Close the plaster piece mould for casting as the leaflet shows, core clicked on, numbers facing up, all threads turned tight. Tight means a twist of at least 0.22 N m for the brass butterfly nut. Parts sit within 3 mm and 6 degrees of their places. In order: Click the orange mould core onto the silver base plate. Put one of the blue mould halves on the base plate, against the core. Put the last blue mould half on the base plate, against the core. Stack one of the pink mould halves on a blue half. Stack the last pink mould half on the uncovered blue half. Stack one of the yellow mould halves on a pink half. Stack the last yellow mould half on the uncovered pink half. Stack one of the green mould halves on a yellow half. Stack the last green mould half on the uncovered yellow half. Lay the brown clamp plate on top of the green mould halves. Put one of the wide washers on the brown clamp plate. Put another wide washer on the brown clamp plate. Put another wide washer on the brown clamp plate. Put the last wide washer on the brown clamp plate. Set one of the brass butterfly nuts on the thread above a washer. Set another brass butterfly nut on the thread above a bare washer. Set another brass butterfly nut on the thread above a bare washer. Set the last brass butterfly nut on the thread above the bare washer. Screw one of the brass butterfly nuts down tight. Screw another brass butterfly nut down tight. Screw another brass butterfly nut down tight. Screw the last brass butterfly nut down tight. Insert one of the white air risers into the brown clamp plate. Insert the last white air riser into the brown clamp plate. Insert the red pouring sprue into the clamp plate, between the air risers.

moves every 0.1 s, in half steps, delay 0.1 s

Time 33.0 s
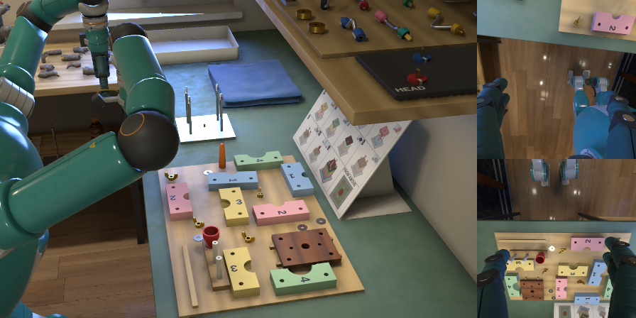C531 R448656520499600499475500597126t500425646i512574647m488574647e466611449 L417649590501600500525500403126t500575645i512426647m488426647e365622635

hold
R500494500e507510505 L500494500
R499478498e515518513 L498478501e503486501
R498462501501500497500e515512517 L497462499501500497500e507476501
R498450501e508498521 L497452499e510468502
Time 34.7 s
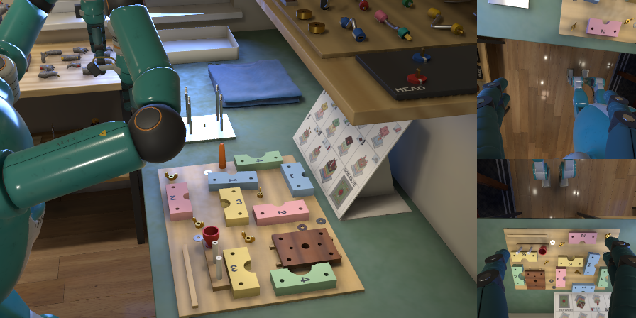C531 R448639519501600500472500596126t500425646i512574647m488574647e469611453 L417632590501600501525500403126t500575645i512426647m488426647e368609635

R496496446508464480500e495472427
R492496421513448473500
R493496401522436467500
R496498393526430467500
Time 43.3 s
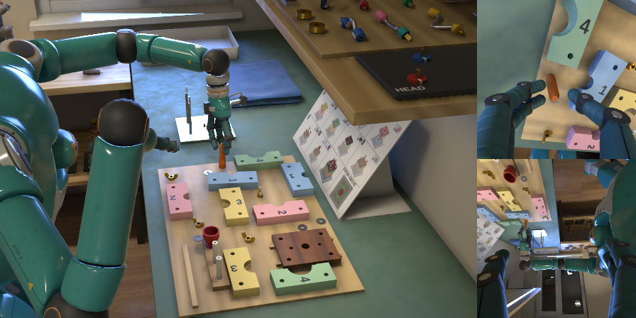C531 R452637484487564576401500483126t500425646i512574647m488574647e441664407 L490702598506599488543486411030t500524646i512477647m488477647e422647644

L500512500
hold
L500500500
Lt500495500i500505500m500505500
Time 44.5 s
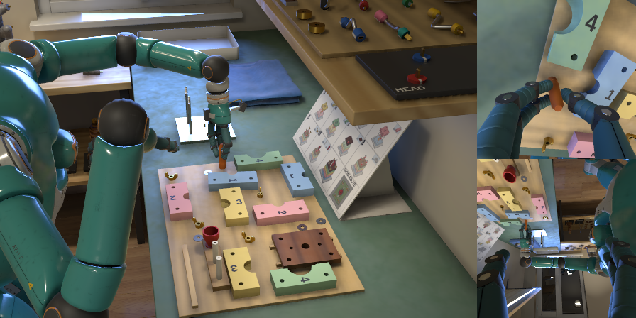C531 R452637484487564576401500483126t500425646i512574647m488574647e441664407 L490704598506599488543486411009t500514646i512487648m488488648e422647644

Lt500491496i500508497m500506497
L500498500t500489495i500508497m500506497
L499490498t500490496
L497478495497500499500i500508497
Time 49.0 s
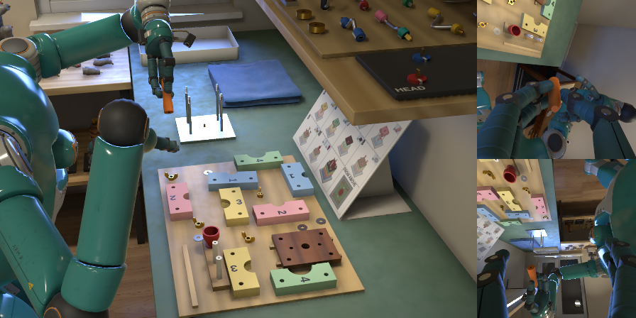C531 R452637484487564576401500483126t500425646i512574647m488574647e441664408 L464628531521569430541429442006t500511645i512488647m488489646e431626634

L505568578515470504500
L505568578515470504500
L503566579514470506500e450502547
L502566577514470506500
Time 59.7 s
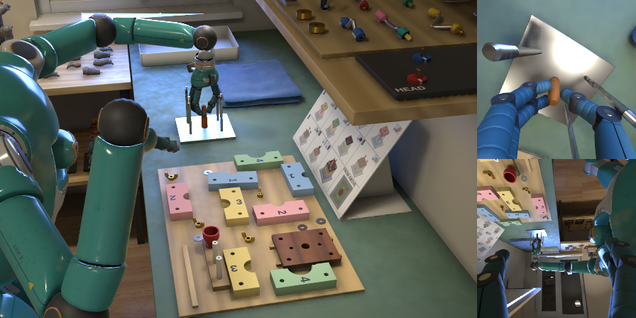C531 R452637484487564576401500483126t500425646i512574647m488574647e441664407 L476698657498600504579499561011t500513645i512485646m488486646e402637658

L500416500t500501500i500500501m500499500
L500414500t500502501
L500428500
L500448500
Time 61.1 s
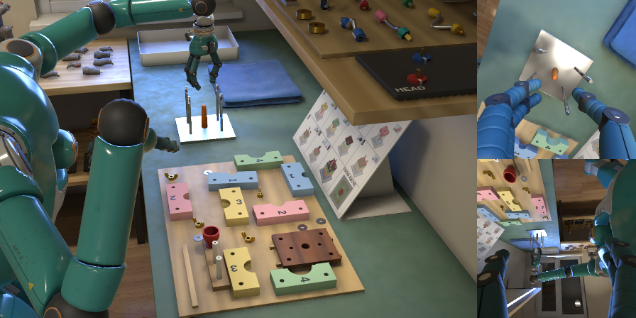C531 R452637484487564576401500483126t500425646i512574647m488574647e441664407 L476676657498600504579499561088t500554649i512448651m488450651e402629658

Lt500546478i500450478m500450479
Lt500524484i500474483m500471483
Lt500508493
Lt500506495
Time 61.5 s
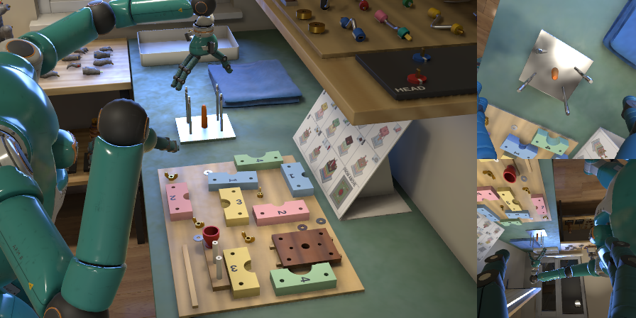C531 R452637484487564576401500483126t500425646i512574647m488574647e441664407 L476676657498600504579499561126t500596631i512399630m488400630e402629658

Lt500506495
Lt500503497
L500498500
L501494497
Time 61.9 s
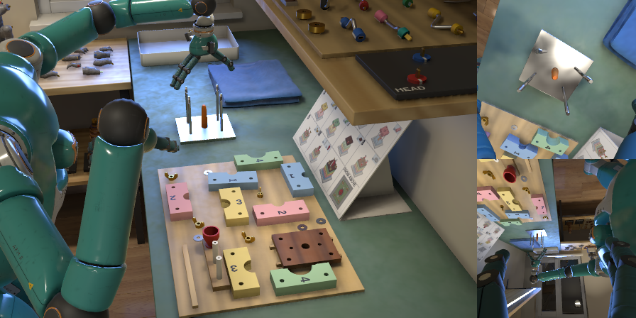C531 R452637484487564576401500483126t500425646i512574647m488574647e441664407 L476676657498600504579499561126t500601626i512399630m488398629e402629658

L503490492501502502500t500496504i500505503m500504503
L507490474504506503500t500488510i500513508m500513508
L512496456506508504500t500488510i500513509
L517506436507512505500t500486510i500512508m500511507
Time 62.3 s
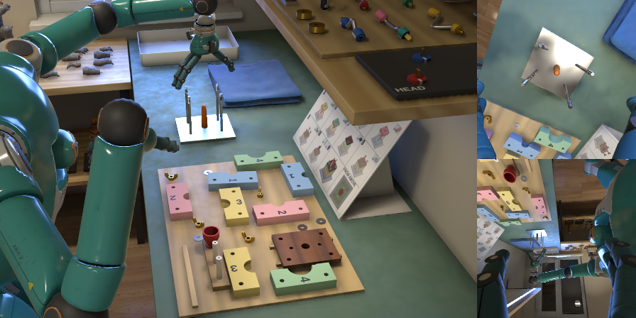C531 R452637484487564576401500483126t500425646i512574647m488574647e441664407 L477675651496600507582499558126t500593634i512409636m488408635e405629656

L522516418511516508500t500488508i500508505m500510506
L525524407513520509500t500495503i500507504m500506504
L525530403513520507500t500497503i500506504m500505504e556500459
L525532403513520507500t500498502m500504503e556494455
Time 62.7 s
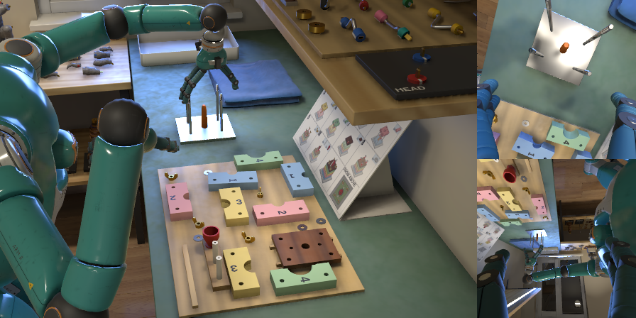C531 R452637484487564576401500483126t500425646i512574647m488574647e441664408 L482680632492598517589500546126t500583640i512418642m488416641e417630649

L524530403513520507500t500497502m500505503e557492449
L523534402513520507500t500494503i500505503m500506503e560494441
L526528404513520505500t500499500i500501500m500502501
L525530403513520505500e560500423
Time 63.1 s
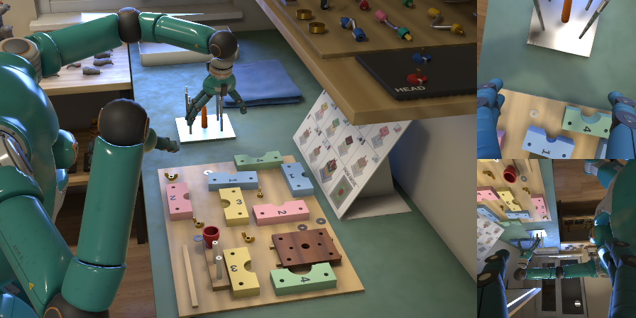C531 R452636484487564576401500483126t500425646i512574647m488574647e441664407 L488686611491595528595500532126t500579643i512422645m488421644e430629636

L523532402513518505500t500501499e556498419
L525530403514518502500e549504415
L524534405514520502500e545516411
L523532411514520502500
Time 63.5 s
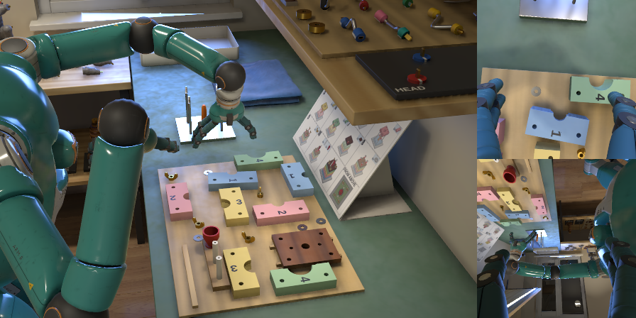C531 R452637484487564576401500483126t500425646i512574647m488574647e441664407 L493693590493591540598500517126t500580642i512421644m488421644e442631617

L519534417513518503500
L516532434509514500500
L513528454506510499500
L505522475
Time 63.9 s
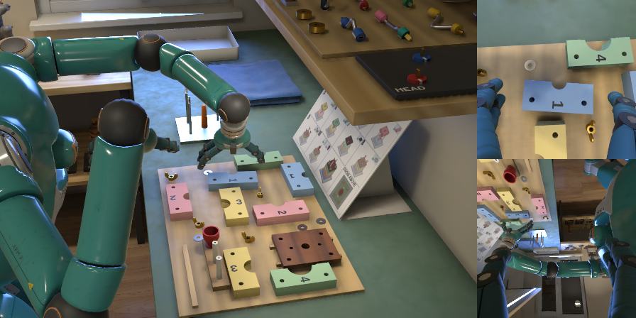C531 R452637484487564576401500483126t500425646i512574647m488574647e441664408 L497700574497588548600500506126t500580642i512421644m488421644e447635600

L502516490502502499500
L501508497
hold
hold
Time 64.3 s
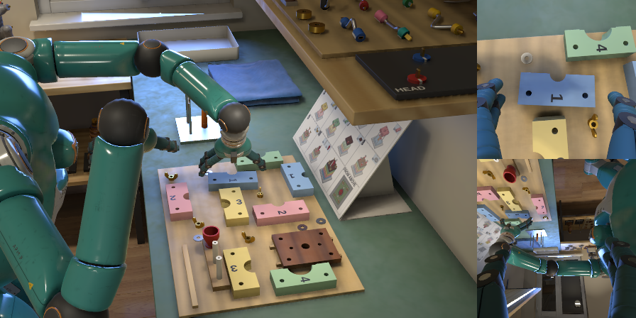C531 R452637484487564576401500483126t500425646i512574647m488574647e441664408 L497702573497587549600500506126t500580642i512421644m488421644e447636598

hold
L500512500
L500526500
L498536501
L498538501
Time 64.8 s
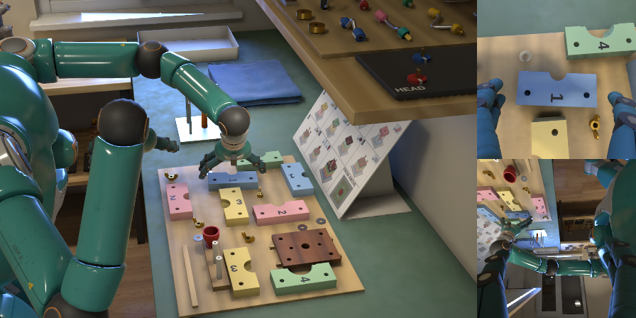C531 R452637484487564576401500483126t500425646i512574647m488574647e441664408 L497706573497587548600500506126t500580642i512421644m488421644e447639598

L500532500
L500520500
hold
L500502500
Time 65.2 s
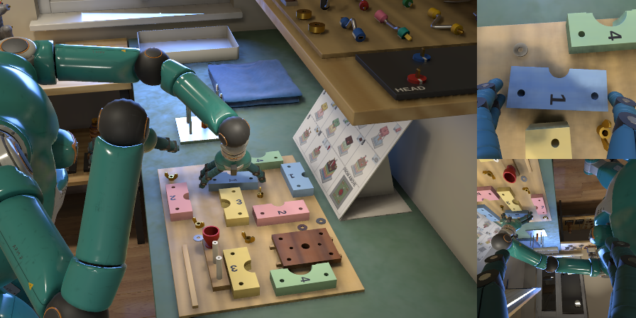C531 R452637484487564576401500483126t500425646i512574647m488574647e441664408 L497712574497587548600500506126t500580642i512421644m488421644e447642597

Lt500495503i500502502m500504502
Lt500487503i500510503m500512503
Li500511503
Lt500498500i500510501
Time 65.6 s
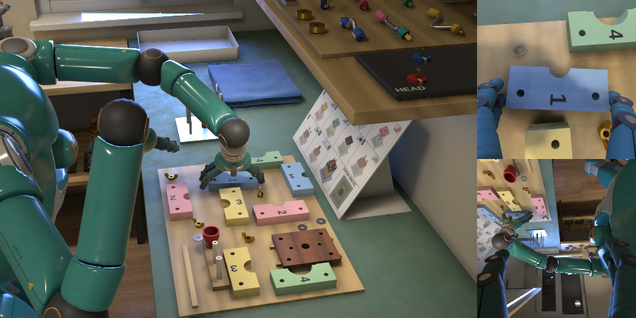C531 R452637484487564576401500483126t500425646i512574647m488574647e441664408 L497712574497587548600500506126t500573645i512427646m488428646e447642597

Lt500500502i500505503m500506503
Lt500485506i500514505m500516505
Lt500468508i500523506m500525506
Lt500464507i500525505m500527505
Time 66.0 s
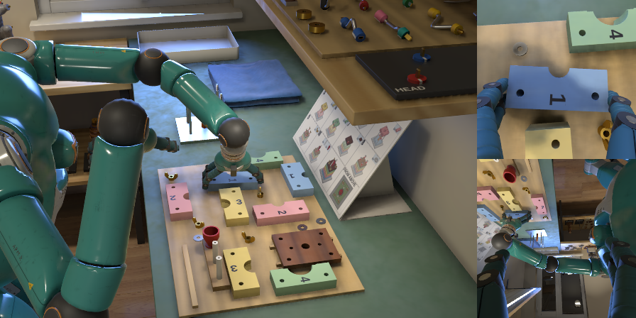C531 R452637484487564576401500483126t500425646i512574647m488574647e441664407 L497711573498587548600500506126t500574645i512431648m488431647e447642597

L501500502t500461506i500528503m500530503
L499490503
L497478508t500463506
L495462521500498500500
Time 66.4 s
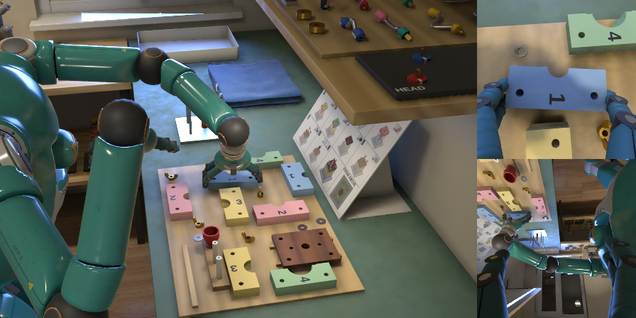C531 R452637484487564576401500483126t500425646i512574647m488574647e441664408 L497709574498587548600500506125t500573646i512431647m488431646e447640598

L488450539
L484446562500496500500
L477446580
L475450588499496503500e471446577
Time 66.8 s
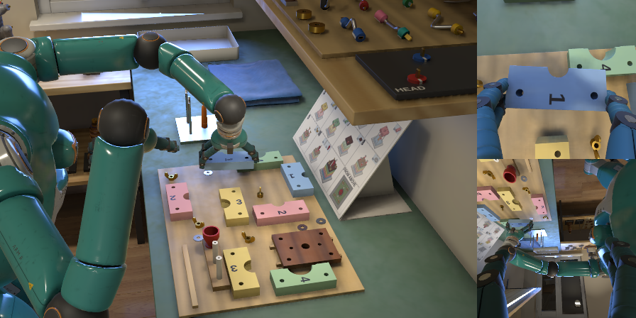C531 R452637484487564576401500483126t500425646i512574647m488574647e441664408 L493698587497587548600499508125t500573646i512431647m488431646e444633612

L473452594499494503500e467444572
L472454597500494500500
L472454597501494502500
L472454597501494502500
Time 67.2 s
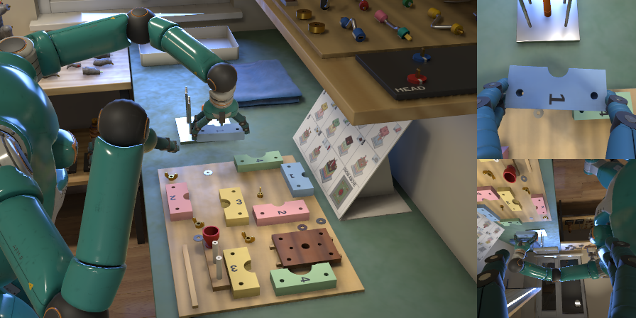C531 R452637484487564576401500483126t500425646i512574647m488574647e441664408 L487688608494588548599500512125t500573646i512431647m488431646e434623629

L474454596500494500500
L475454597500494500500
L474454596
L474460591501496502500
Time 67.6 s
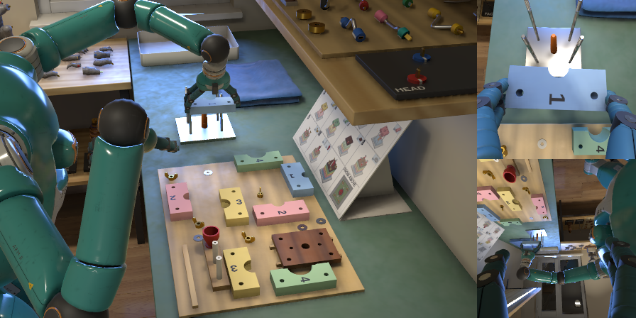C531 R452637484487564576401500483126t500425646i512574647m488574647e441664408 L481678630493588547599500516125t500573646i512431647m488431646e422617642

L476468586501494502500
L481484570
L486500549500498500500
L492510529
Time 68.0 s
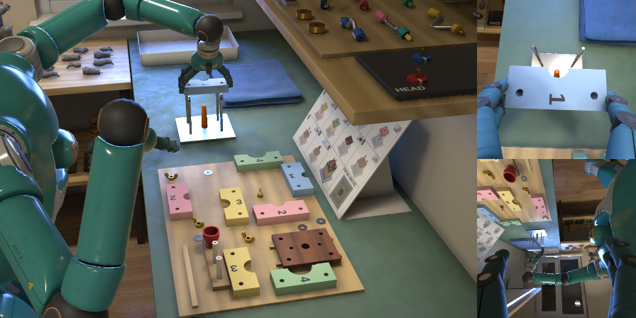C531 R452637484487564576401500483126t500425646i512574647m488574647e441664408 L477674645491588547598501518125t500573646i512431647m488431646e414616649

L497512513502498499500e495496503
L499508503
hold
L501500497
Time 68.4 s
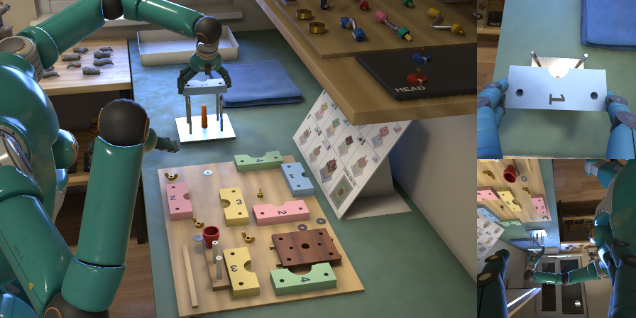C531 R452637484487564576401500483126t500425646i512574647m488574647e441664407 L476676647490588547598500519125t500573646i512431647m488431646e413616649

hold
hold
hold
L500498500503502501500
L502496499505502502500
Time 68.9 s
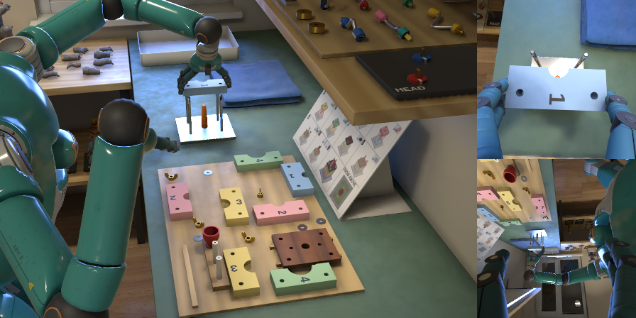C531 R452637484487564576401500483126t500425646i512574647m488574647e441664408 L476676647491587548598500519125t500573646i512431647m488431646e413616649

L504496498506502504500
L502498499504500504500
L500504500
L500510500
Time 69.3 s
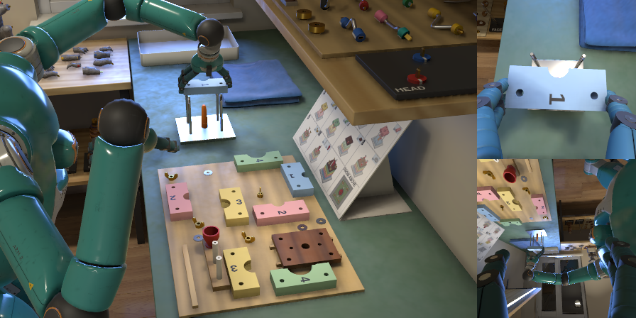C531 R452637484487564576401500483126t500425646i512574647m488574647e441664407 L477676647489585551598502518125t500573646i512431647m488431646e415616648

L500518500502500499500t500465506m500531504
L499520498
L499522498
L502524499
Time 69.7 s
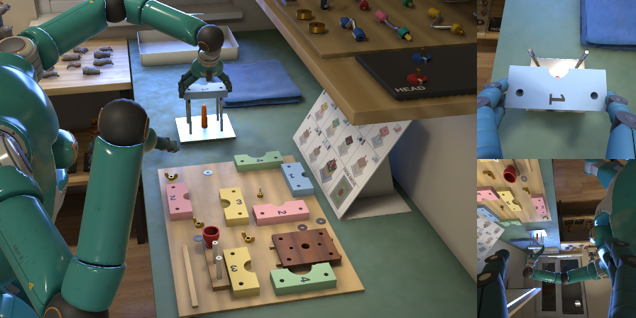C531 R452637484487564576401500483126t500425646i512574647m488574647e441664408 L477681647489585551598502518125t500573646i512431647m488431646e416618648

L502528499
L500526500
L500516500
hold
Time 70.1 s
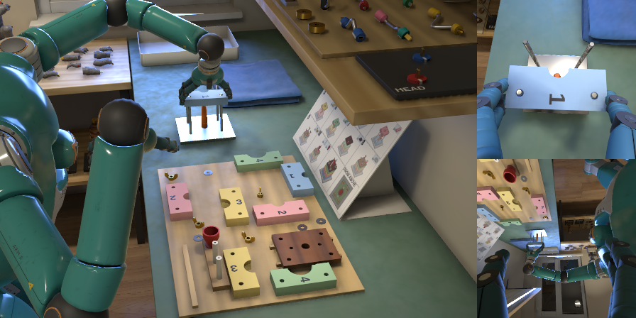C531 R452637484487564576401500483126t500425646i512574647m488574647e441664408 L477686647489585551598502518125t500573646i512431647m488431646e416620648

hold
hold
L499510498496500496500
L497524499494500492500
L497540499
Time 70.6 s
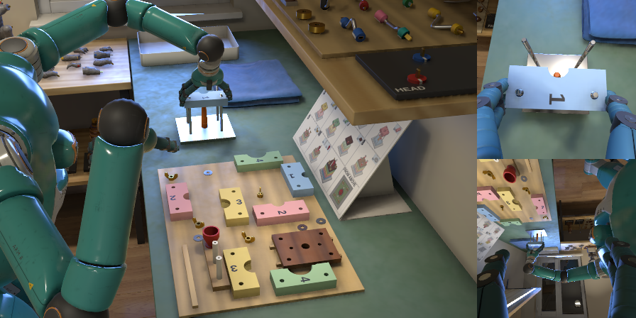C531 R452637484487564576401500483126t500425646i512574647m488574647e441664408 L477688647491586550598500518125t500573646i512431647m488431646e415621649

L499550498
L499554498
L499556498
L499556498
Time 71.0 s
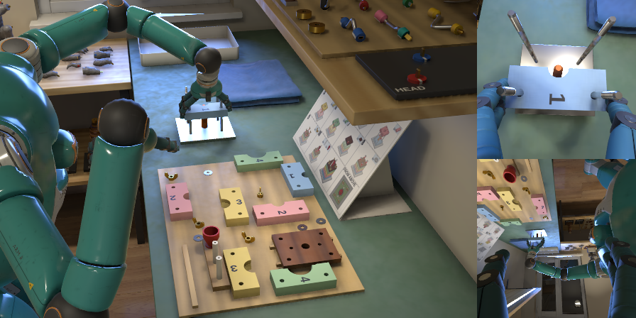C531 R452637484487564576401500483126t500425646i512574647m488574647e441664408 L476699647492587549598499518125t500573646i512431647m488431646e416627649

L499552498
L499540498
L499524498
L499512498
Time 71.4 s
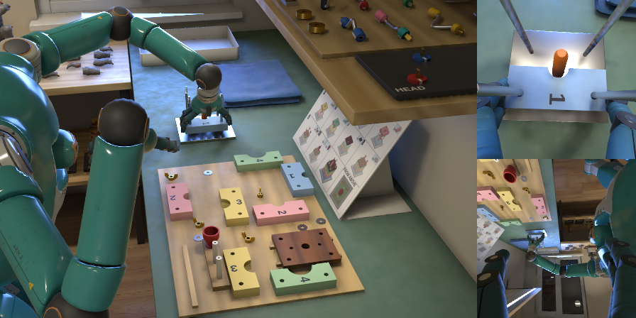C531 R452637484487564576401500483126t500425646i512574647m488574647e441664408 L476709647492587549598499518125t500573646i512431647m488431646e418631648

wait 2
Lt500474506i500520504m500523504
Lt500491503i500507502m500508502
Lt500501500i500499500m500499500
Lt500502500i500498500m500498500
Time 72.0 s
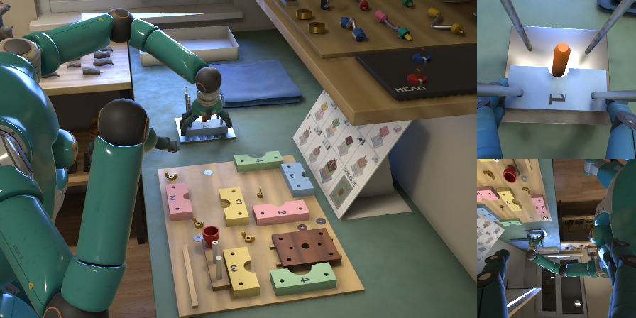C531 R452637484487564576401500483126t500425646i512574647m488574647e441664408 L476710647492587549598498518126t500575645i512430646m488430646e418632648

Lt500502499i500497500m500497500
Lt500503499i500496500m500496500
Lt500506497i500493498m500492498
L501500502t500505497m500494498
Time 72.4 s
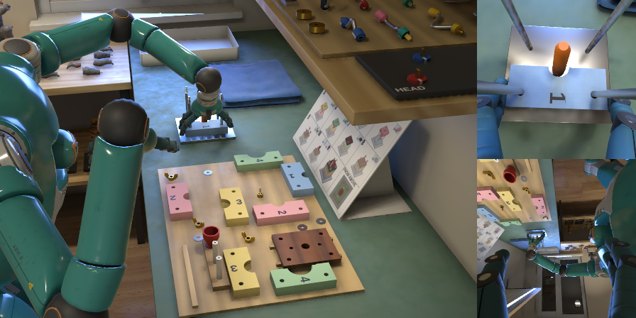C531 R452637484487564576401500483126t500425646i512574647m488574647e441664407 L476710646492587549598499518126t500579644i512424646m488424645e418632648

Lt500501499i500496498
Lm500499499
Li500499499
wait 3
L500498500t500495503i500505502m500504502
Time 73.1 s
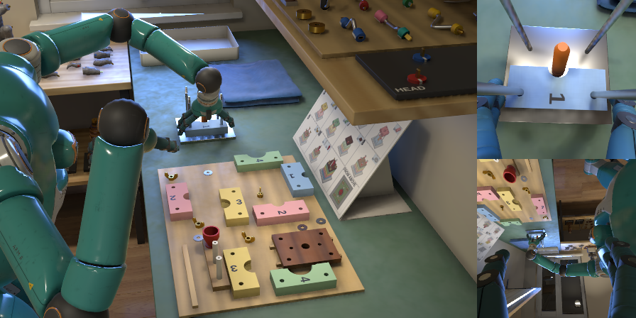C531 R452637484487564576401500483126t500425646i512574647m488574647e441664408 L476710646492587549598499518126t500580642i512421644m488421644e418632648

L501492497497498499500t500487503i500512503m500511503
L504486494497494499500m500511503
L512480483495484498500i500510501m500510501
L522476467490470498500t500501501i500505502m500506502
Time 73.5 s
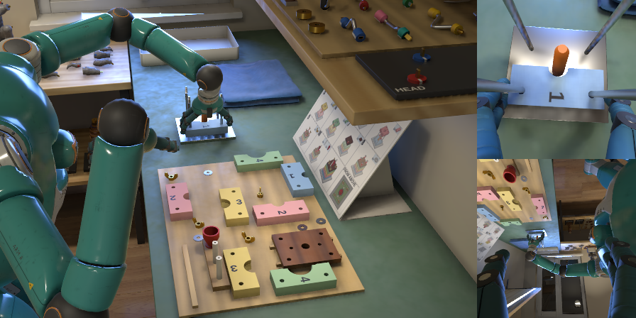C531 R452637484487564576401500483126t500425646i512574647m488574647e441664408 L477708645490588546597499524125t500572645i512431646m488428645e419631647

L533474450486454494500t500488505i500512504m500518505
L537480439483442493500t500469506i500528502m500529503e542502459
L542482432483434488500t500464505i500530501m500530501
L538486441485442487500t500506496i500495497m500495497
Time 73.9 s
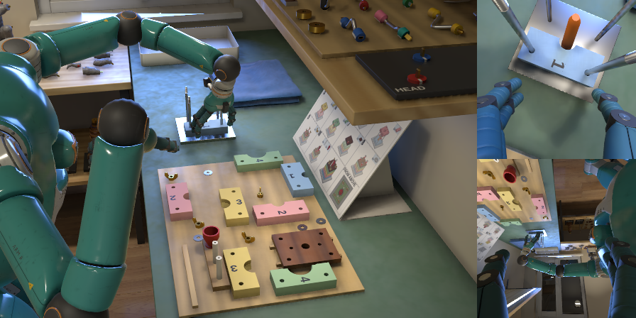C531 R452637484487564576401500483126t500425646i512574647m488574647e441664407 L485703632480594528579498562072t500546651i512456649m488456650e428632639

L517496471t500511494i500491497m500492497
L504500494499494498500t500510494i500499497m500499497
L500500500500500500500t500494497i500507498
L500500500t500492500i500501500m500501500
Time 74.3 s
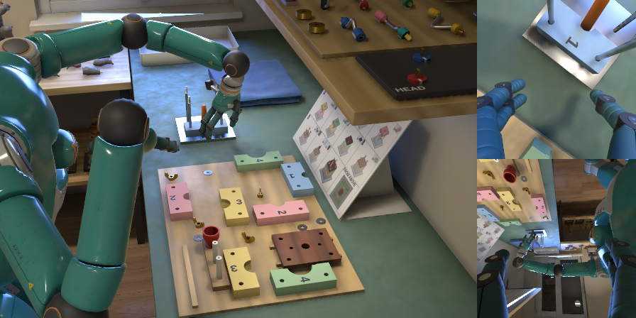C531 R452637484487564576401500483126t500425646i512574647m488574647e441664408 L487702628479595522570499571083t500554646i512454646m488454646e429632637

L500500500500500500500t500480499i500511500m500511500
Lt500496500i500503500m500502500
Lm500502500
Lt500503500
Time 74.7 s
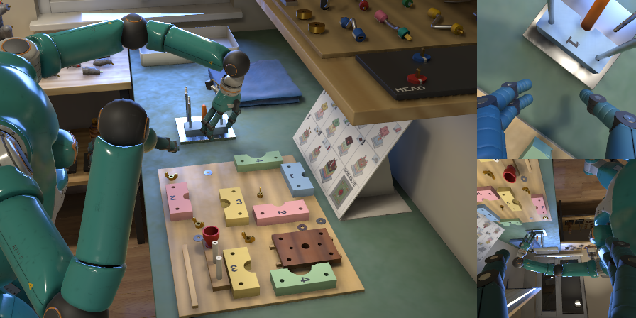C531 R452637484487564576401500483126t500425646i512574647m488574647e441664408 L487702628479595522570499572069t500544646i512458647m488458647e429632637

L502498499
L503492496499496498500
L507484487498488496500
L516480474495474494500
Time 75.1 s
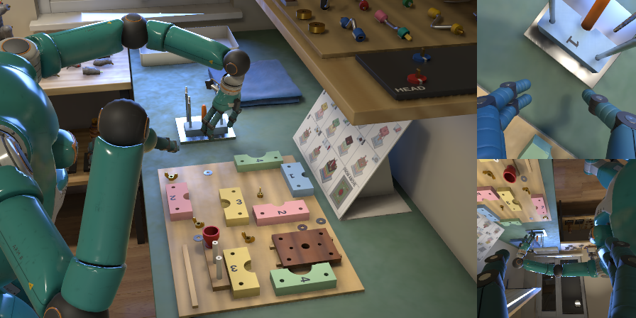C531 R452637484487564576401500483126t500425646i512574647m488574647e441664408 L488700626479596521567498574070t500544645i512457646m488457647e430632637

L527482455490458489500
L538486437489440483500
L543494425489428479500
L545500420493424477500
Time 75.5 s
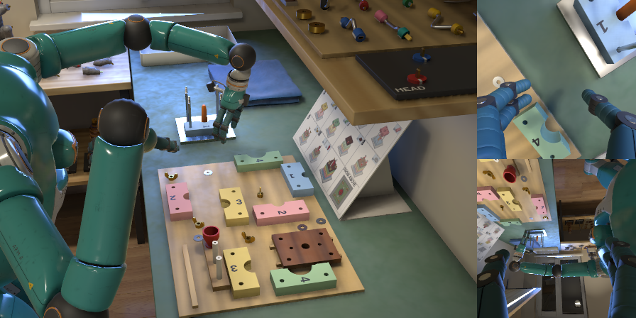C531 R452637484487564576401500483126t500425646i512574647m488574647e441664408 L496698613485599506530499595070t500544645i512457646m488457647e433632632

L541506426496428478500
L532512439497442481500
L522516458499460485500
L513514476500478491500
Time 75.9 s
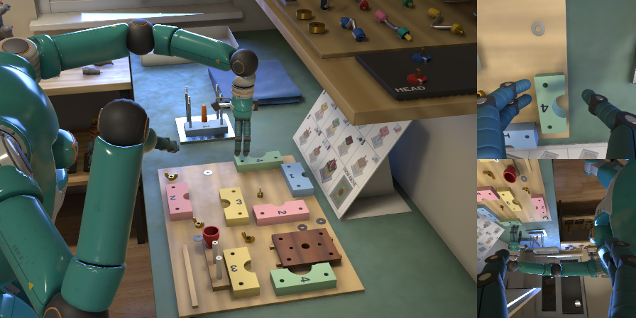C531 R452637484487564576401500483126t500425646i512574647m488574647e441664408 L503700599499600500486500599070t500544645i512457646m488457647e435634629

L504512491501490497500
hold
L500502500
hold
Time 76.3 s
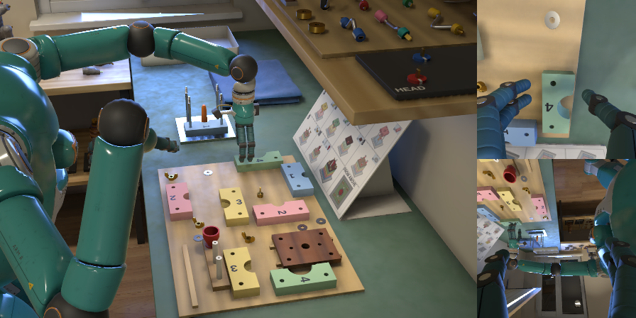C531 R452637484487564576401500483126t500425646i512574647m488574647e441664408 L504701598500600500482500598070t500544645i512457646m488457647e436635628

hold
L500516500499500498500
L500534500
L500542500
L502540499
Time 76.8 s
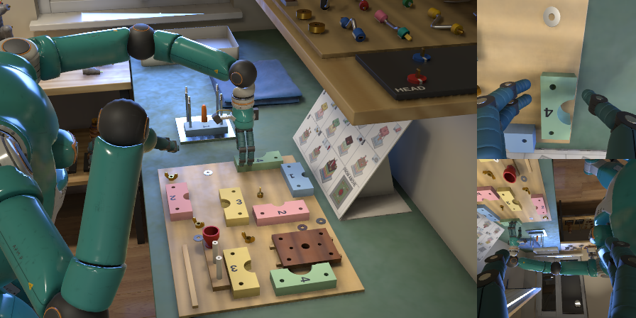C531 R452637484487564576401500483126t500425646i512574647m488574647e441664408 L504708598500600500482500598070t500544645i512457646m488457647e436638628

L500530500
L498514501
L500504500
hold
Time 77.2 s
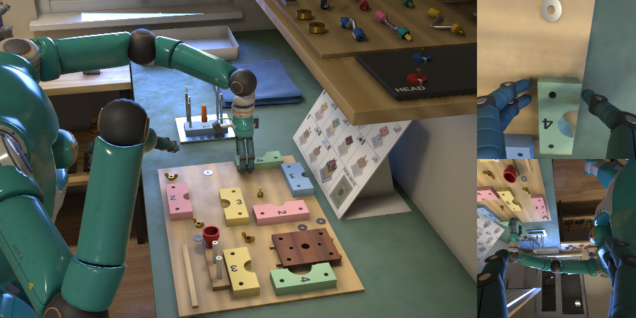C531 R452637484487564576401500483126t500425646i512574647m488574647e441664408 L504711598501600500482500598070t500544645i512457646m488457647e436640628

L500500500
Lt500496500i500504500m500504500
Lt500488500i500512500m500512500
Lt500488500i500512500
Lt500493500i500507500m500507500
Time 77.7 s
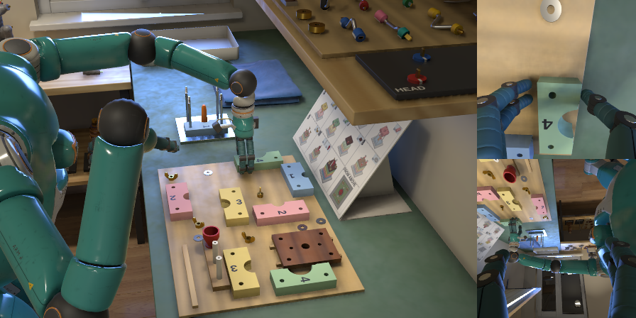C531 R452637484487564576401500483126t500425646i512574647m488574647e441664408 L504712598500600500482500598057t500538646i512464647m488464647e436640628

Lt500500499i500499500m500499500
Lt500495498i500503499m500502499
Lt500489497i500507498m500506498
Li500507499m500507498
Lt500486498i500511499m500510499
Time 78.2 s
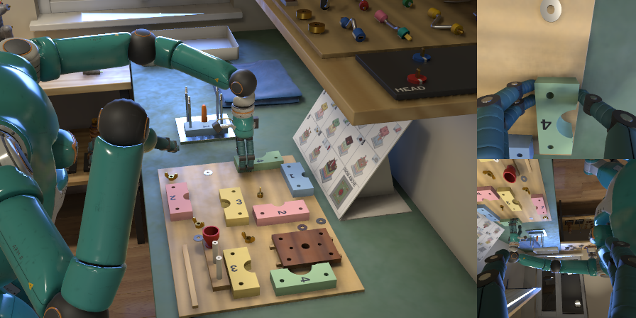C531 R452637484487564576401500483126t500425646i512574647m488574647e441664408 L504712598500600500482500598050t500534645i512466646m488467646e436640628

Lm500510499
hold
Li500511498m500510498
hold
L495500498
L487500497
L476498496
